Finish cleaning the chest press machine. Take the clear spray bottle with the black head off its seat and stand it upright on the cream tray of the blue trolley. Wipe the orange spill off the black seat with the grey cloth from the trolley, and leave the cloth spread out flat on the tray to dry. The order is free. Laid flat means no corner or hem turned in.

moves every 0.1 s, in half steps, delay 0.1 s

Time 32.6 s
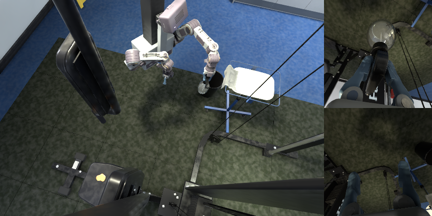C566 R518806446500600500539500592072e463728434 L590787433498597476599500490019e559731503

B503501502
B504502503
B504502503
B504502503
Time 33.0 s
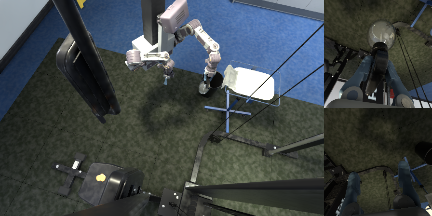C566 R520806445500600500539500592072e465728433 L592787434498597476600500491019e561731503

B504502503
B504502503
B504502504
B504503504
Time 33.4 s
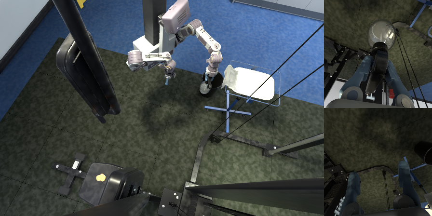C566 R522806445500600500538500593072e467728432 L594787434498597476600500492019e563731502

B504503504
B505502503
B505502504
B505503504
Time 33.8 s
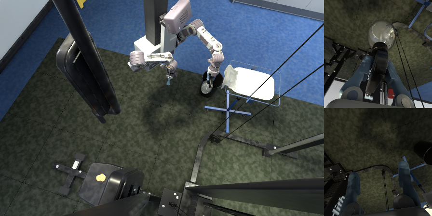C566 R525806444500600500537500593072e470728431 L597787434498597476600500493019e565731502

B505503504
B505502504
B505502504
B505503504
